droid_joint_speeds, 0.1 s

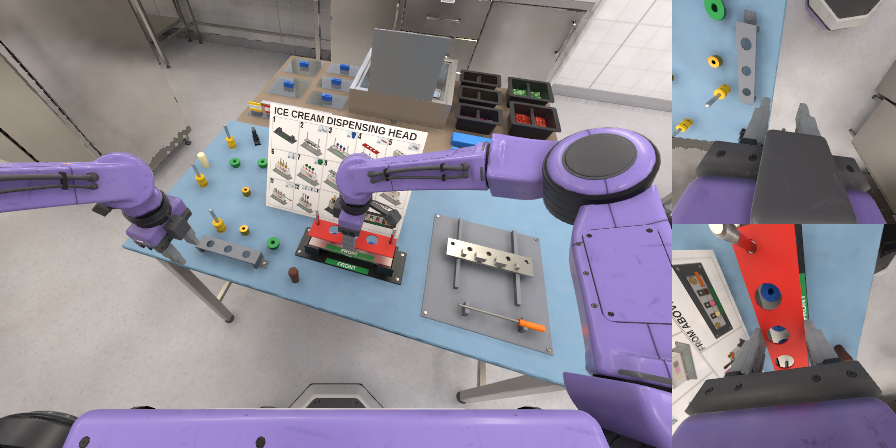R joints 104 15 56 87 -52 -72 11, 507 -41 96, -1 0 -100, -95 30 1, 55. L joints 156 48 7 122 -46 -63 -56, 421 320 177, 0 0 -100, -95 30 0, 39. Torso joints 813. Base. Head 0 55. Camera 123 0 693, 57 0 -82, 0 -100 0

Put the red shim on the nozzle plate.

[-0.14, -0.07, -0.08, -0.10, -0.11, 0.14, -0.05, 0.52, -0.01, 0.00, 0.01, 0.00, 0.00, 0.00, 0.00, 0.59, 0.000, 0.000, 0.000, 0.00, 0.00, 0.00]
